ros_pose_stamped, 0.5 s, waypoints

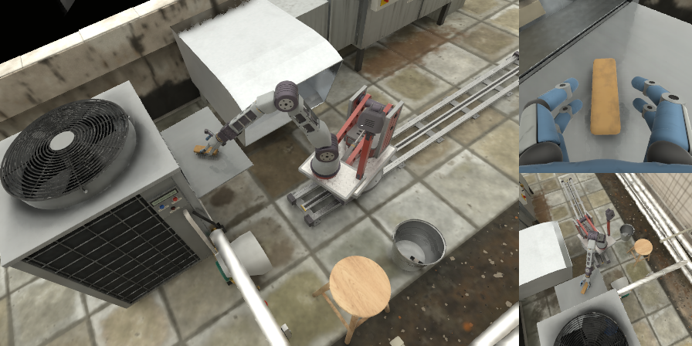R 696 -555 717, 34 -65 -68, -88 -47 1, 77, tips 19 -47 147, 18 46 147, -18 52 147, -18 -46 146. Base. Camera 1162 576 2033, -33 -47 -82, -68 72 -14
pose: {position: {x: 0.6956, y: -0.5547, z: 0.7168}, orientation: {x: 0.787, y: -0.470, z: 0.342, w: 0.210}}
gripper: {position: 0.0767}
thumb: {thumb_x: 0.0188, thumb_y: -0.0468, thumb_z: 0.1467}
index: {index_x: 0.0184, index_y: 0.0459, index_z: 0.1468}
middle: {middle_x: -0.0184, middle_y: 0.0520, middle_z: 0.1468}
ring: {ring_x: -0.0184, ring_y: -0.0458, ring_z: 0.1465}
base: {forward: 0.0000, left: 0.0000, turn_left: 0.000}

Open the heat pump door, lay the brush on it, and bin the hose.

pose: {position: {x: 0.6692, y: -0.5030, z: 0.8173}, orientation: {x: 0.786, y: -0.468, z: 0.344, w: 0.213}}
gripper: {position: 0.1178}
thumb: {thumb_x: 0.0189, thumb_y: -0.0682, thumb_z: 0.1469}
index: {index_x: 0.0184, index_y: 0.0688, index_z: 0.1471}
middle: {middle_x: -0.0184, middle_y: 0.0685, middle_z: 0.1467}
ring: {ring_x: -0.0184, ring_y: -0.0686, ring_z: 0.1468}
base: {forward: 0.0002, left: 0.0000, turn_left: 0.000}
